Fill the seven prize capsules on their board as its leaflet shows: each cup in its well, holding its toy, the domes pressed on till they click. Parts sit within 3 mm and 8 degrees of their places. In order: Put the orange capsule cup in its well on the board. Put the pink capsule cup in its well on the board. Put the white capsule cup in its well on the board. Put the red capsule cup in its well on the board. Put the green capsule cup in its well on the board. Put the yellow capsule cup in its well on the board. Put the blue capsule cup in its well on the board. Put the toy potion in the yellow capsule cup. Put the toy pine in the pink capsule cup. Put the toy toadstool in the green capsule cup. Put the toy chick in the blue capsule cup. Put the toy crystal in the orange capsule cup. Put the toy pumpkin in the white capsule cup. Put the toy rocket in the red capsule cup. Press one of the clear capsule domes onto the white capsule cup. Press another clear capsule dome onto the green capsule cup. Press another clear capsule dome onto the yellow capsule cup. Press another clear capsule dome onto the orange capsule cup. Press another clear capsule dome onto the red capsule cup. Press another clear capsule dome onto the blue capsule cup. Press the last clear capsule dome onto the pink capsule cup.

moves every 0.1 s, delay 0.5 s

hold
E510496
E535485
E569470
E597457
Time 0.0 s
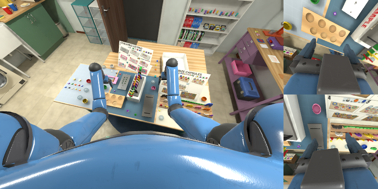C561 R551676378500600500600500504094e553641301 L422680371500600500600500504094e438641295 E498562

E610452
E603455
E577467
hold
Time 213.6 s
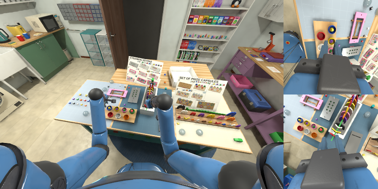C548 R514633355476578558591497541030e544652277 L428657366488593536533470590021e443650281 E500549

R539531485490511498500 L508507485498518506500
R537529487493511499500 L507508486497517505500
R534527489497511500500 L507509486497517505500
R527522491499509500500 L507508485497518505500
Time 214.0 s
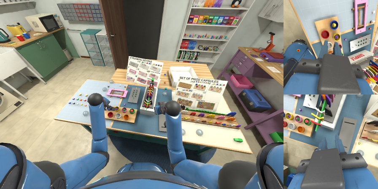C548 R531648349487585550596499528030e552655265 L431658359490592538558474577021e444653274 E500549

R519515493501507499500 L507508485497518504500
R510507497 L507508486497518504500
R503502499 L506508487499518505500
L507508487501517505500
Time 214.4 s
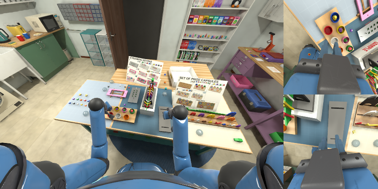C548 R548661343496592540599500511030e555656256 L435661353493592537579482559021e445654267 E500549

L507508487502517505500
L507507487504518505500
L507507488504517505500
L504504492502510503500
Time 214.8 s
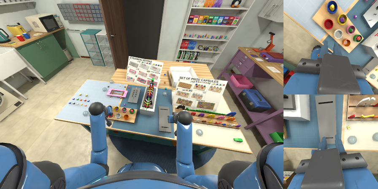C548 R557668340500591540600500501030e555656248 L438664347496594535593490536021e446655261 E500549

hold
hold
L500500501
hold
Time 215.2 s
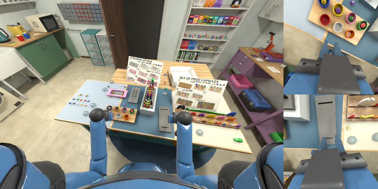C548 R557669340500591540600499501030e555656248 L441668341499592539600498509021e447656250 E500549

hold
B500499500
B499496500
B498492500
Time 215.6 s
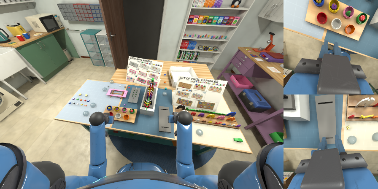C548 R557668340500591540600499501030e555656248 L442669339500591541600500500021e447656246 E500549

B498488500
B497484500
B496480500
B496476500
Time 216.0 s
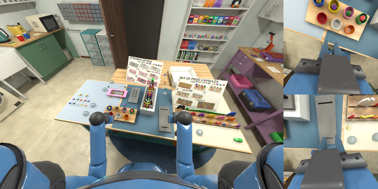C548 R557668340500591540600499501030e555656248 L442669339500591541600500500021e448656247 E500549

B496473500
B494470500
B493466500
B493462500
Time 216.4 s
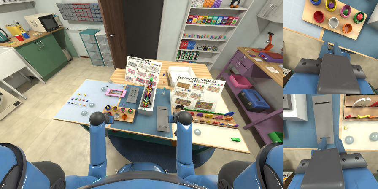C548 R558668340500591540600499501030e555656248 L442669339500591541600500500021e448656246 E500549

B493459500
B492457500
B492454501
B492452501
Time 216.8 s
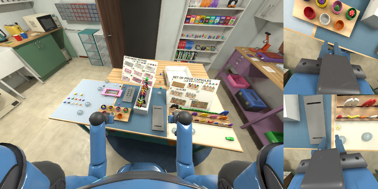C548 R558668340500591540600499501030e555656247 L442669339500591540600500500021e448656246 E500549

B491450500
B490448500
B490446500
B490445500
